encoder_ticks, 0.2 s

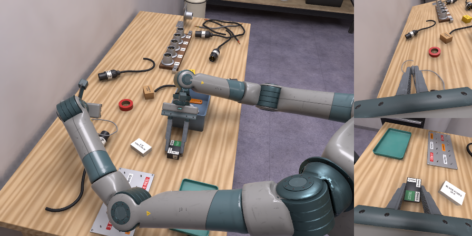R joints 66 -4 -59 65 -89 93 -68, 569 202 21, -42 49 -76, 76 65 0, 45. L joints 58 38 -23 69 -111 71 -35, 863 384 111, 65 -43 -63, -62 -78 -11, 12. Torso joints 588. Base. Camera -41 691 878, 58 -47 -67, -62 -79 2
2802,2007,1381,2783,1040,3101,1272,45,2708,2481,1781,2831,785,2854,1648,12,588,0,0,2048

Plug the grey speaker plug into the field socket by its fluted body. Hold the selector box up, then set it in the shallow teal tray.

2809,2007,1384,2788,1045,3106,1282,35,2707,2486,1781,2844,797,2864,1632,0,588,0,0,2048
